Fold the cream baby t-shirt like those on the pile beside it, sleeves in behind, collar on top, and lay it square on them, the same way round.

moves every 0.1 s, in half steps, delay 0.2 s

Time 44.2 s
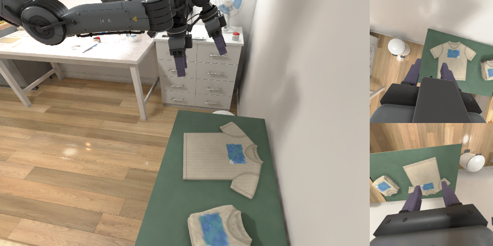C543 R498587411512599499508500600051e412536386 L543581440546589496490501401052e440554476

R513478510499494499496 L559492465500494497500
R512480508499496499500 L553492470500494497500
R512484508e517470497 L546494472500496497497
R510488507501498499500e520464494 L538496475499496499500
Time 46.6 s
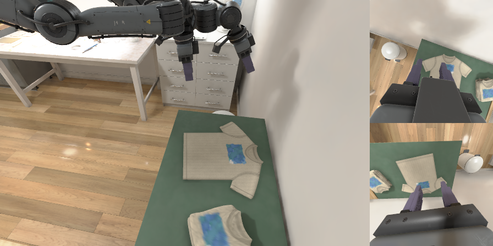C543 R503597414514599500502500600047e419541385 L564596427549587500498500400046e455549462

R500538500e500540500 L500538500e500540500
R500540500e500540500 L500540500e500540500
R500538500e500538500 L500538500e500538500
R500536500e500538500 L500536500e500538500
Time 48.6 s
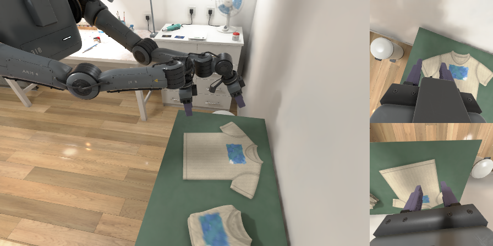C543 R503641414514599500502500600047e419585385 L564640427549587499499500400046e455593462

R500538500e500540500 L500538500e500540500
R500538500e500540500 L500538500e500540500
R500538500e500540500 L500538500e500540500
R500540500e500540500 L500540500e500540500
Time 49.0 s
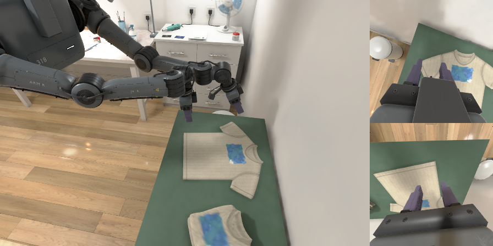C543 R503650414514599500502500600047e419594385 L564649427549587499499500400046e455602462

R500540500e500540500 L500540500e500540500
R500540500e500540500 L500540500e500540500
R500538500e500540500 L500538500e500540500
R500536500e500538500 L500536500e500540500
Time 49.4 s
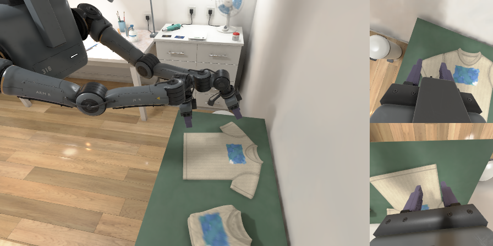C543 R503659414514599500502500600047e419603385 L564658427549587499499500400046e455611462

R500530500e501536501 L500530500e501538501
R500524500e501530501 L500524500e501532501
R500516500e501520501 L501516501e501520501
R500508500e500508500 L501508501e500508500
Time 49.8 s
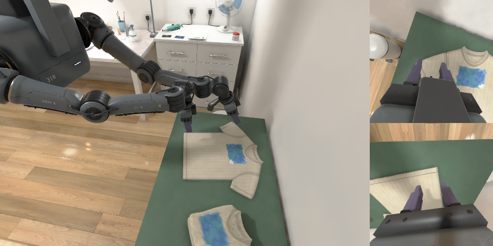C543 R503666414514599500501500600047e419610385 L564665427549587500498500400046e455619463

Re500502500 Le500502500
hold
hold
hold
R500506500 L500506500
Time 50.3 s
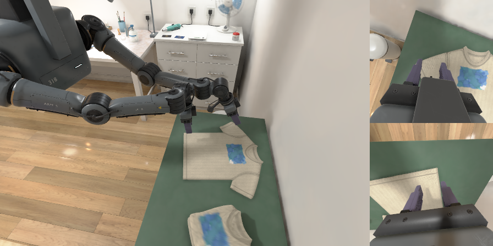C543 R503667414514599500502500600047e419611385 L564666428549587499498500400046e455620463

R500510500 L500510500
R499516499 L499516499
R500522497 L499522499
R500526497 L500526500
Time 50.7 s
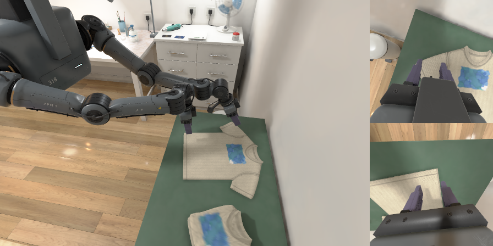C543 R503669414514599500501500600047e419612385 L564668428549587500499500400046e455620462

R500530497 L500530500
R500532497 L500530500
R498530496 L499530499499500501500
R497528497 L499528499
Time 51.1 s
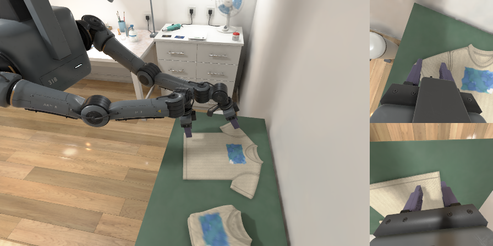C543 R503675413514599500502500600047e418614384 L564674428549587500499500400046e455620462

R500524500 L500524500
R500518500 L500518500
R501510499 L500510500
R500506497500500500497 L500510500
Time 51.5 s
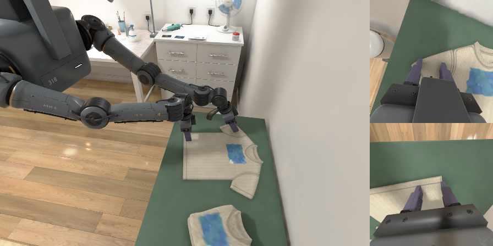C543 R503680413514599500501500600047e418615383 L564679427548588499499500400046e455619461

R499506499500500500496
R497506500500500500509
hold
hold
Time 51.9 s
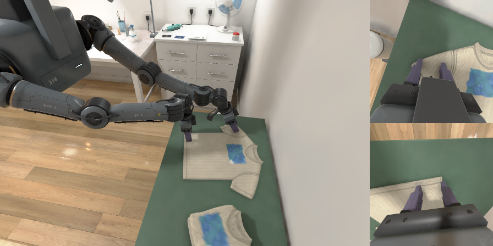C543 R503680413514599499502500600047e418615384 L565679427548588499499500400046e455619461

hold
hold
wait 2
R496506499501500501495 L496508502500500500494
hold
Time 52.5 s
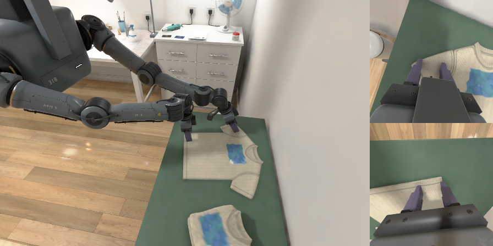C543 R503680413514599499501500600046e418615384 L565679427548588499499500400046e455619461

hold
hold
hold
hold
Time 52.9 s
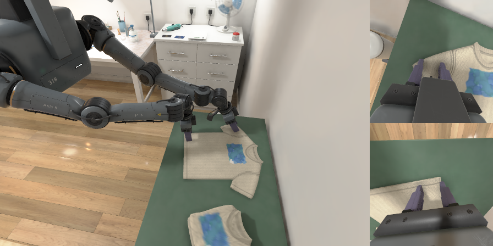C543 R503680413514599500501500600041e418615384 L565679427549587499499500400040e455619461

R497506500500500500496 L496508502501500501496
hold
hold
hold
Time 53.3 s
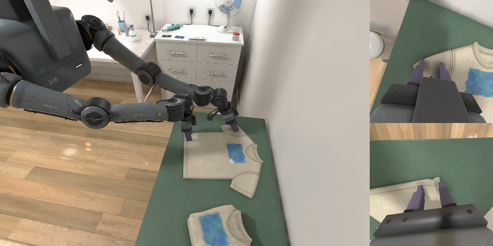C543 R503680413514599499501501600037e418615384 L565679427549587500499500400037e455619461

R497506500501500501495 L496508502499500501496
hold
hold
hold
R496506502501500499496 L494508500501500501495
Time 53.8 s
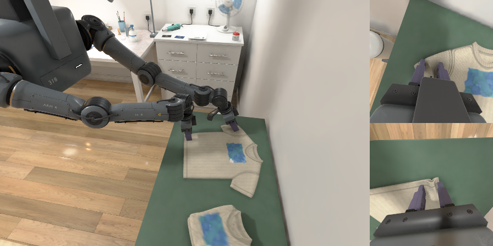C543 R503680413513599500501500600032e418614384 L565679427549587499499499400033e455619461

hold
hold
L496508502
R497506500500500500495 L496508502500502500496
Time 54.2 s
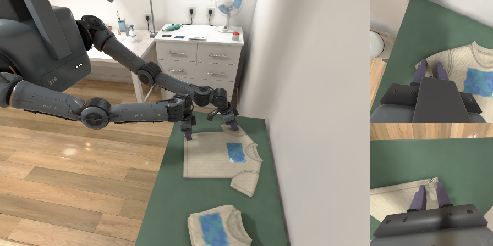C543 R503680413514599500501500600029e417615383 L565679427548587499499500400028e455619461

hold
hold
hold
R494506500501500501496 L496510502500500503495
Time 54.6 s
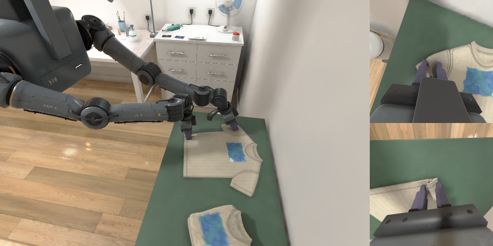C543 R504680413514599500501500600024e418615383 L565679427549587499498500400024e455619462

hold
hold
hold
R497506500500500500495 L494508503500500500496
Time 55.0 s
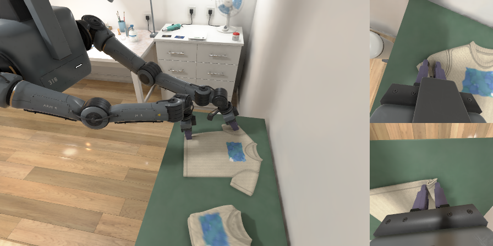C543 R503680413514599500501500600020e418615383 L565679427548588499498500400019e455619461

hold
hold
L496510502501500501500
R496506502500500500496 L496510502501500501495
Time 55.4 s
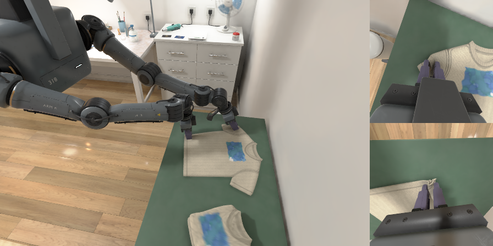C543 R504680413514599500501500600015e418615383 L565679427549587499498499400015e455619462

hold
hold
hold
R496506499501500501497 L494508503501500501497
R496506499501500501504
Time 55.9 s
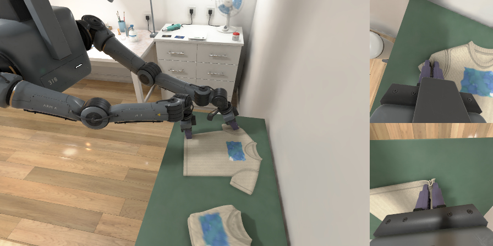C543 R504680413514599500501500600011e417615383 L565679427549587499499500400011e455619461

R496506502500500500490
R496506502
L496508502499500501495
hold
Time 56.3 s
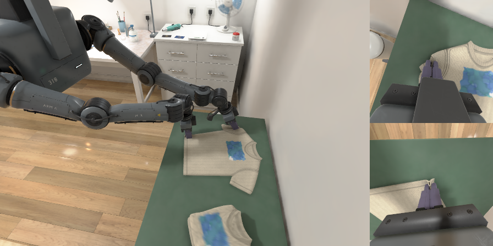C543 R504680413514599500501500600004e417615383 L565679427549587499499500400006e455619461

hold
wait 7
R496504499 L496506502
R496494499e501486501 L496498502e500490500
R497482500e501474501 L496484502e500476500
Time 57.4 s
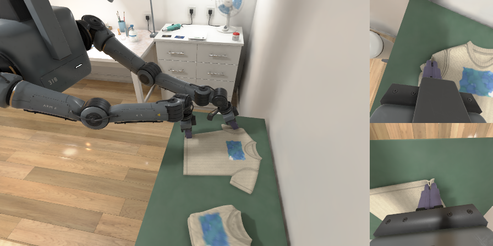C543 R503680413515599500501500600004e417615383 L565679427548587499499499400003e455619461

R500468500e501462501 L497470500e500464500
R500458500e500458500 L500456500e500458500
R500446500e501454501 L500448500e500456500
R500446500e501454501 L500448500e500458500
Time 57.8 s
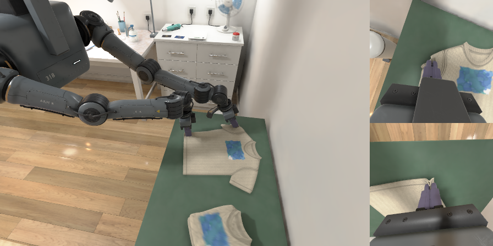C543 R503673413514599500501500600004e418608383 L564672427548588499499499400003e455612462

R500454500e501456501 L500454500e500458500
R500456500e501458501 L500456500e500458500
R500460500e499460501 L500460500e500458500
R500460500e499458501 L500460500e500458500
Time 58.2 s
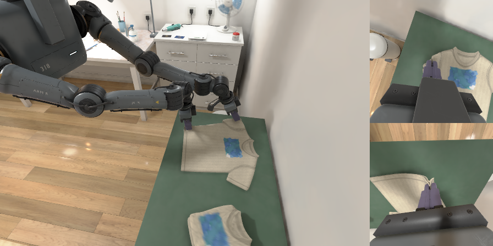C543 R503662413514599500501500600004e418598383 L564661427548588499499499400003e455603462

R497460500e500458500 L500460500e500458500
R500458500e500458500 L500460500e500458500
R500456500e501458501 L500456500e500458500
R500458500e501458501 L500458500e500458500
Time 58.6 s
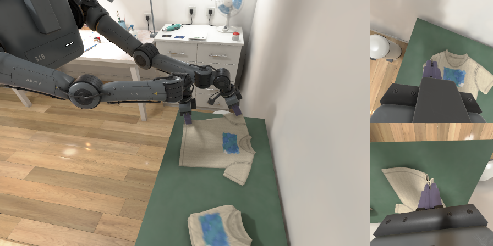C543 R503653413514599500501500600004e418589383 L564652427548588499499499400003e455594462

R500462500e500460500 L500462500e500458500
R500460500e500458500 L500460500e500458500
R500460500e500458500 L500458500e500458500
R500458500e500458500 L500458500e500458500
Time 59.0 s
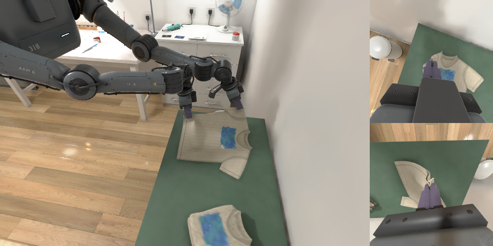C543 R503644413514599500501500600004e418580383 L564643427548588499499499400003e455585462

R500464500e499460501 L500464500e500458500
R500474500e499462501 L500474500e501458499
R500486500e500476500 L499486501e501474499
Re500494500 Le501494499
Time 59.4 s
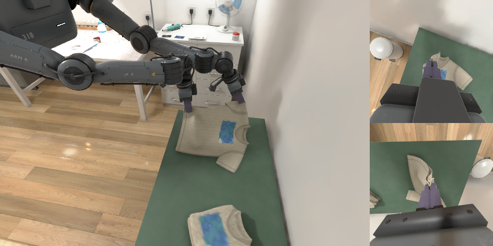C543 R503636413514599500501500600004e418571383 L564635427548588499499499400003e455575461

hold
hold
R500498500 L503498500501500499500
hold
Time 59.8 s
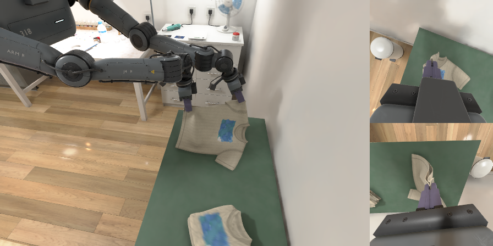C543 R503636413514599500501500600004e417570383 L564635427548588499499499400003e455574461

hold
hold
hold
hold
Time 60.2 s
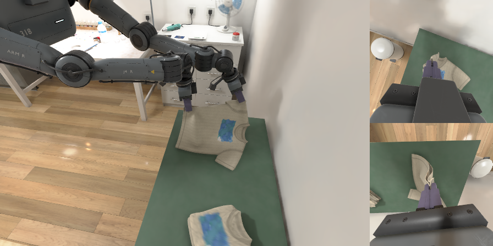C543 R503636413514599500501500600004e417570383 L564635427548587499499500400003e455574461

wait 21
Re508484500
Re517466500
Re518458501
Re517458505
Re516458510
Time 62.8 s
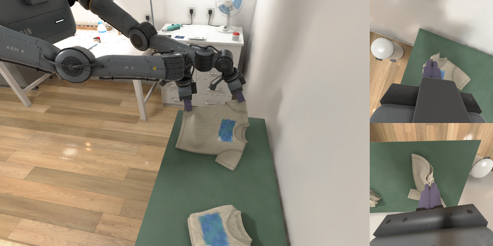C543 R503636413514599500501500600004e420565383 L564635427548587499499500400003e455574461

Re515456517
R498496496500498500500 L496498496499498501500
R494492483500496500500 L491492489496496502500
R487492471499494499500 L485488481494494500500
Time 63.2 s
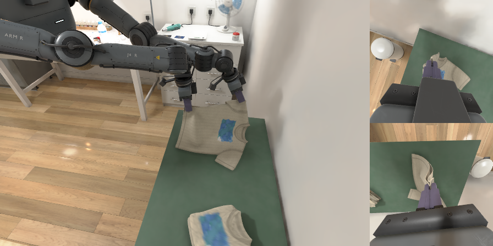C543 R503635412515599500501500600004e423557384 L564635427548588499499500400003e455575461

R485488464497490497500 L480486481492492500500
R484484462497488497500 L477482484492490500500
R482482461496486496500 L473480485489490500500
R484476462496486493500e491506439 L471478484487488502500
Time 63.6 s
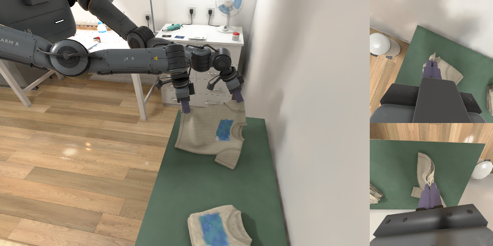C543 R500633405517599499494502600004e421563374 L560631423548588497505494400003e451579460

R482478464496486493500e502472428 L471478487487488502500
R482480464496484496500e504458426 L476474488489488500500
R476482461496482499500e495470429 L470474491486484500500
R472476460496480496500e488478428 L462470491483482500500
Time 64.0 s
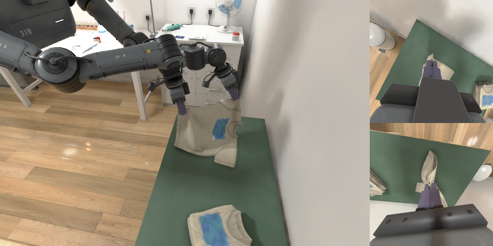C543 R496628397522598498483506598004e420560359 L554626421548587493514484402003e446585460

R472470460494478492500e485472425 L457468493482482502500
R474468461494478492500e483466428 L457464495482482502500
R476468464493478493500e481464435 L456464500480480503500
R474468467493476493500e480464440 L451464503479478502500
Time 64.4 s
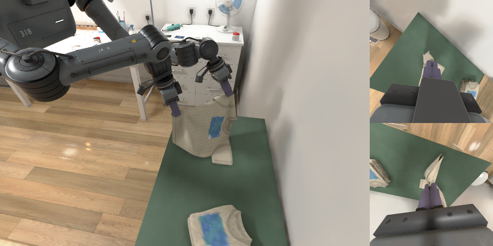C543 R490622388527596497468512594004e416554343 L545619419549586487527471408003e440591460

R472466471494476492500e479462444 L451462505479478502500
R474466475494476492500e478460448 L451462508479480502500
R478466479494474492500e478458454 L452462512480480500500
R477468484494476492500e476456455 L450464518482480502500
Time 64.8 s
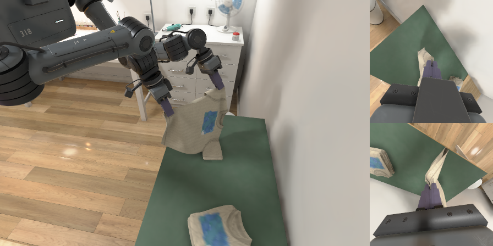C543 R484615382534594498453519586004e411546330 L534610420550584481541457419003e435597464

R476470488494478492500e478458462 L450464518482480502500
R476470491493478493500e481454468 L450464521482480502500
R476470496493478493500e482454472 L451466522482482502500
R476472502496480493500e482456478 L451470525483484503500
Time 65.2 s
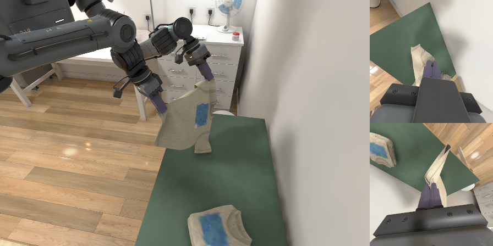C543 R478608379540592499440526576004e406536322 L522602424553582476553447434003e435601476

R476476505496482493500e483464483 L453472527483484503500
R478478506494482494500 L453474529484484502500
R478476512496484496500 L455474529487486502500
R478480515497486494500 L460476531489488500500
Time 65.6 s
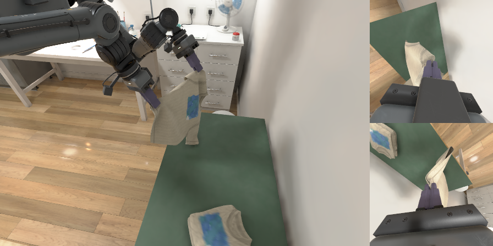C543 R473602380544590502431533565004e403529318 L511596430555579472561440448003e437601491

R478482515497486494500 L461480529489490500500
R476484516496488496500 L461484529490490502500e488500550
R476488519497490497500 L464484529493490502500e483504541
R476490519497492497500e502480504 L465486528493492502500e484502540
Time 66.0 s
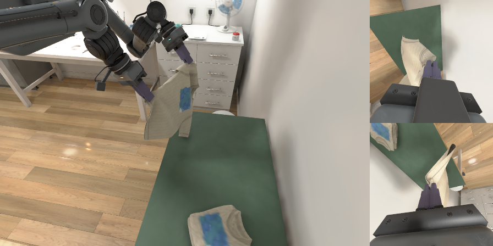C543 R468598383547588504427537557004e401527317 L502591436557577470565436458003e436600504

R476492519497494497500e502470504 L468490525494494500500
R479492519499494499500e503474506 L471492525496496499500
R479494519500494500500e503486506 L474492525497496500500
R481494517499496499500e506490508 L476494522496496502500
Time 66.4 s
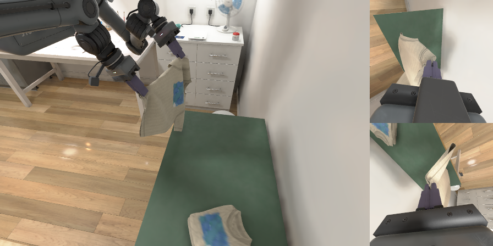C543 R463596388549587505424539552004e402522318 L495589442558576470567435464003e433600513

R482496516e507490510 L479496519
R483496515500498500500e506482511 L479498516
R485500513e504480510 L483498515
R486500512e504480510 L486498512500498500500
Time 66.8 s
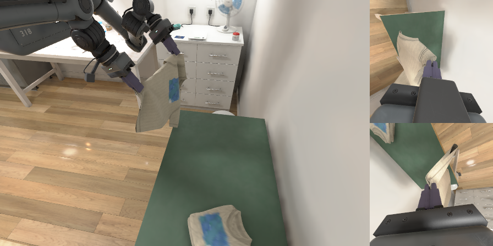C543 R459595391549587506424540551004e403519319 L490588446558575469568434466003e432599519

R489498512e506484511 L489500509
R490500507 L492500509
R494500503
L499500501
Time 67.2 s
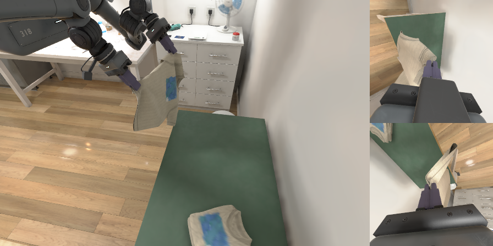C543 R456595394549587506423540551004e404516321 L487587449558575470568434467003e431598523

hold
hold
hold
hold
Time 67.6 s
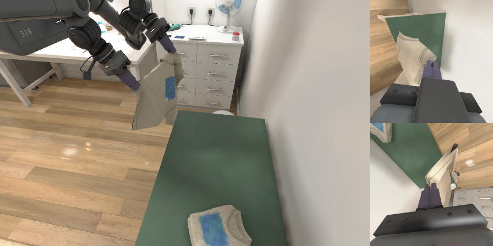C543 R456595394549587506423540551004e404516321 L487588449558576470568434467003e430598523

hold
hold
hold
hold
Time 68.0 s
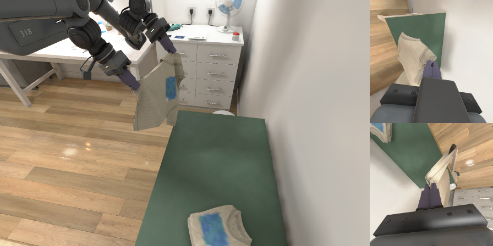C543 R456595394549587506423540551004e404516321 L487588449558576470568434467003e430598523

hold
hold
hold
hold
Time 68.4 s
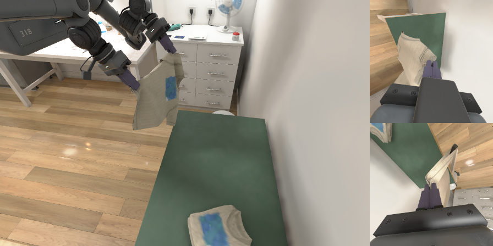C543 R456595394549587506423540551004e404516321 L487588449558576470568434467003e431598523

hold
hold
hold
hold
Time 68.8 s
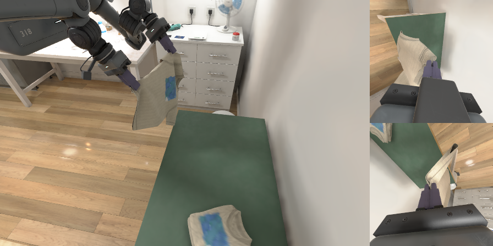C543 R456595394549587506423540551004e404516321 L487588449558576470568434467003e431598523

hold
hold
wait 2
R506500497 L507500496
R515500493 L515500493
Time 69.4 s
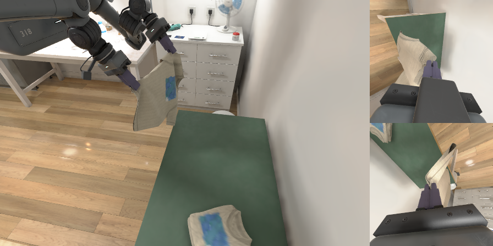C543 R456595394549587506423540551004e404516321 L487588449558576470568434467003e431598523

R522502488 L522502488
R525506485 L527506487
R528516485499500499500 L528516485
R529524484 L528524485
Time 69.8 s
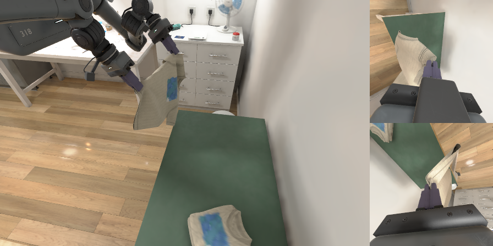C543 R460596392549587506423540550004e403518320 L492588446558576470568435467003e432600518

R525528485 L527528487
R525528485 L525528485e476526452
R531530482 L532530484501498499500e475526445
R538530478499500499500 L539530479503496497500e485518447
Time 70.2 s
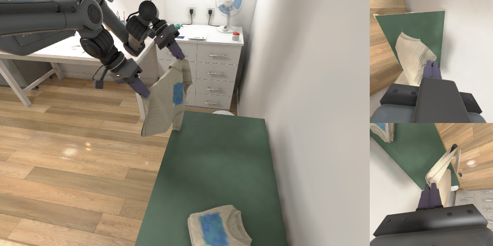C543 R466602388549587506423540550004e403522319 L498594443558576470568435467003e428605509

R540530478 L543530478504494496500
R540530478499500499500 L543528478504494496500
R539530479497500497500e504514504 L540528478504496496500
R539530479e506512506 L539530479506496497500
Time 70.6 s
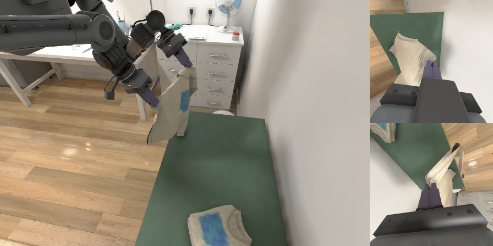C543 R475609383550587505424541550004e404527319 L507601438560575474568434467003e425608497

R538530478497500497500 L539532479506494497500
R538530481 L539530479504494496500
R535530481 L536528479504496496500
R535530481497500500500 L535530481506496497500
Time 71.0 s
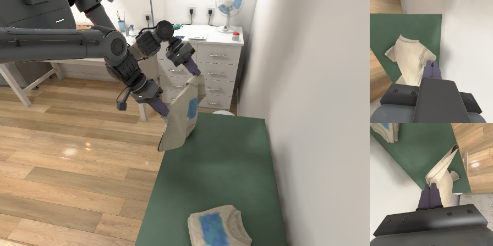C543 R483615379551586503424543549004e405530321 L515608433563575479567434467003e422609483

R534530482496500499500 L535530481506494497500
R534528482497500497500 L535528484504494496500
R532530481 L534528482503496497500
R531530482497500497500 L532530481504496498500
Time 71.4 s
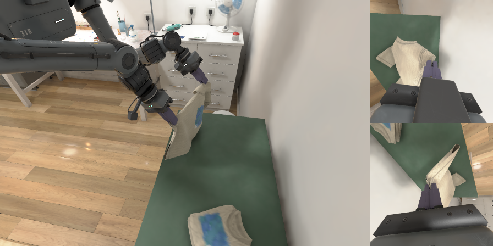C543 R491622374551586501425544549004e407534323 L523614429565574484567434467003e419608472

R532528484e512512517 L532528481506494497500
R532528484497500497500e512510517 L532528484504494496500
R531528482 L531530485503496497500
R528530482497500500500 L529528484503496497500
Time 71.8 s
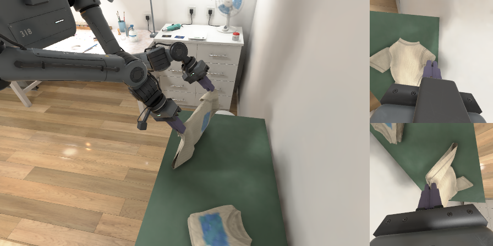C543 R498629371553585500425546548004e410538326 L530621425567573489567434467003e420606466

R528528485496500499500 L529528484506494497500
R528528485 L531528485506494497500
R528528485497498497500 L529528484503496497500
R525528485 L528528485503496497500
